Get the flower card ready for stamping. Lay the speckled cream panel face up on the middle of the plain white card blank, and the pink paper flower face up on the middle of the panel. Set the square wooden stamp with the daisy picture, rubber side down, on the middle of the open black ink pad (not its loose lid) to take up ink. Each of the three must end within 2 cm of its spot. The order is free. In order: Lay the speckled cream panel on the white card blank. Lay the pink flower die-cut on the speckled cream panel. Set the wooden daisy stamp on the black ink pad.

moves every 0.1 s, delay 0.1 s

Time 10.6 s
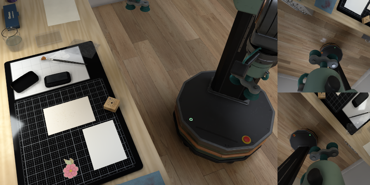C554 R500631430497600496401498517040e555525418 L561616338498600501453498588040e628541373

hold
R500502500 L500502500
R500507500e500507500 L500507500e500507500
R500514500e501515501 L500514500e500515501
R500520500e501520500 L500520500e500520500
R500525500e497522498 L500524500e500522498
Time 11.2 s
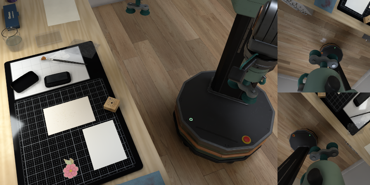C554 R500637430497600496401498517040e555531418 L561622338498600501453498588040e628547373

R500525500e497522498 L500524500e500522498
R500522500e499521499 L500523500e500521499
R501520500e500520500 L501521500e500520500
R501519500e500520500 L501519500e500520500
R500519500e500520500 L500519500e500520500
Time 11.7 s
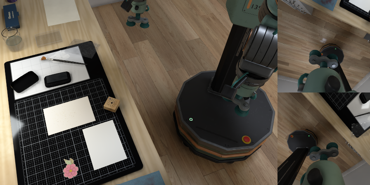C554 R501650430497600496401498517040e554543418 L561635338498600501453498588040e628559372

R500519500e501519501 L500519500e500520500
R500519500e501519501 L500519500e500520501
R500519500e501520500 L500519500e500520501
R500519500e500520500 L500519500e500520500
R500517500e502519501 L500517500e500518501
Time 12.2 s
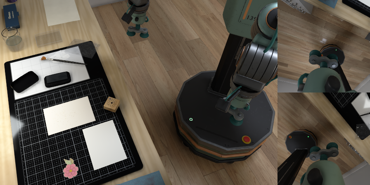C554 R500661430497600496401498517040e554554418 L561646338498600501453498588040e627570372

R500511500e505515503 L500511500e501515502
L501504501
R501500501
L500500500
hold
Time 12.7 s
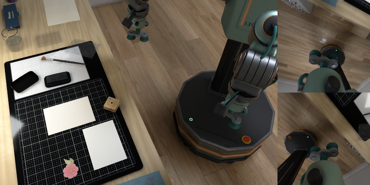C554 R501663430497600496401498517040e555558419 L561648338498600501453498588040e628573373

hold
R491502491499500502500
R482504482497500504500
R474506475496500506500
R469506470495500507500
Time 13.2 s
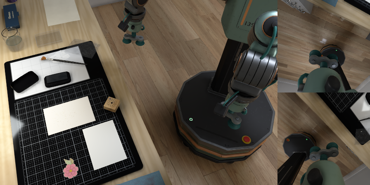C554 R494665423492599493402493517040e552560416 L561648338498600501453498588040e628574373

R466506467494500508500
R465507465494500509500e485514488
R464507465494500509500e485516487
R463507465494500509500e483516489
R463508465494500508500e482517489
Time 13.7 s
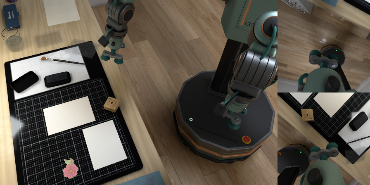C554 R474669404477596482404481518040e543567411 L561649338498600501453498588040e628574373

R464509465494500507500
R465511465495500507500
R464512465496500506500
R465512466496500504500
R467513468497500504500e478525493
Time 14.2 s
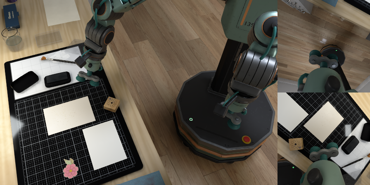C554 R455675384468591474406473520040e530578406 L561649338498600501453498588040e628574373

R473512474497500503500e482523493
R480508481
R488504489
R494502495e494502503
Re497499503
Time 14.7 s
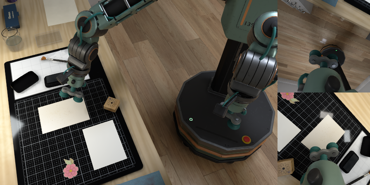C554 R445679375466590472407472521040e523586405 L561649338498600501453498588040e628574373

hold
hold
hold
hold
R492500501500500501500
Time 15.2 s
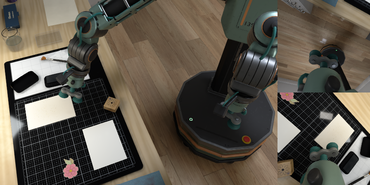C554 R445679375466590472407471521040e523586405 L561649338498600501453498588040e628574373

R483501501e486503508
R476503502501500502500e479505512
R473503503e479509510
R476502503500500501500
R480501502500501502500
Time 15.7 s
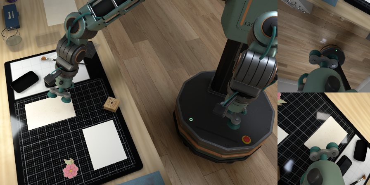C554 R433680376464589473407469521040e513590410 L561649338498600501453498588040e628574373

R488500501
R495500500
hold
R500499500
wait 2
R500505500504500494500
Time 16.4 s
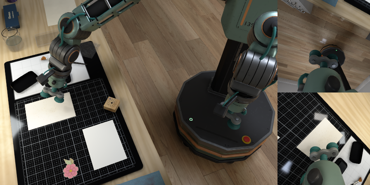C554 R429681376462589473408468522040e511591411 L561649338498600501453498588040e628574373

R499510500508500489500e480511512
R498512501509500487500e475514516
R499511501509499486500e476519515
R499511501510499487500e476524514
R499511500510500487500
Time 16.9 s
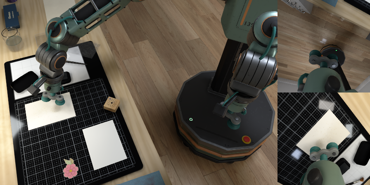C554 R429687376485598490402487517040e499601418 L561649338498600501453498588040e628574373

R499513500508500488500
R499514501507500489500
R499512501
R500510501501500498500
R501507500
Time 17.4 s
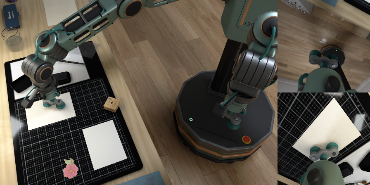C554 R428693376500600500401500517040e492616421 L561649338498600501453498588040e628574373

R500505500500500500460
R500504500
hold
hold
R501501500
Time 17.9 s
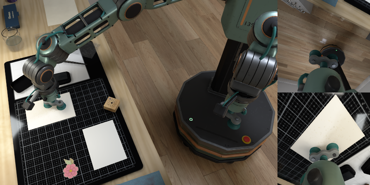C554 R428695376500600500401500517000e492618421 L561649338498600501453498588040e628574373

hold
R500500500
R500493500
R500485500
R502475499498499503500
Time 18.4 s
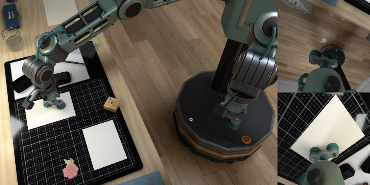C554 R428692376500600500401500517000e492615421 L561649338498600501453498588040e628574373

R503469498497497505500
R505470496494494509500
R507476494492493513500
R508480494491493514500
R507482495492492514500e525466495
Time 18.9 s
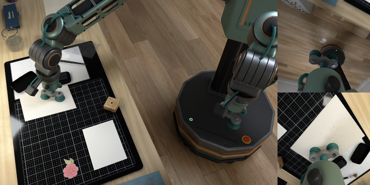C554 R431678374482597486402483507000e503593418 L561649338498600501453498588040e628574373

R506485496493493513500
R505488496494494511500
R504492497497496507500
R502496498499499504500
hold
